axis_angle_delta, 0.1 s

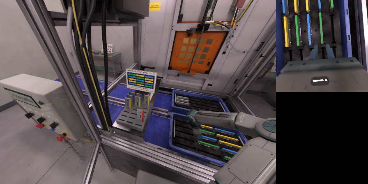R 521 -178 908, -2 -45 -89, -100 5 0, 27. Base. Head 16 35. Camera 8 174 1615, 78 23 -58, 28 -96 0

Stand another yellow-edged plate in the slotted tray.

position: 0.5 4.9 4.6; rotation: 1.00 -0.03 -0.05 10.0
base: 0.0 0.0 0.0
head: -0.1 0.0
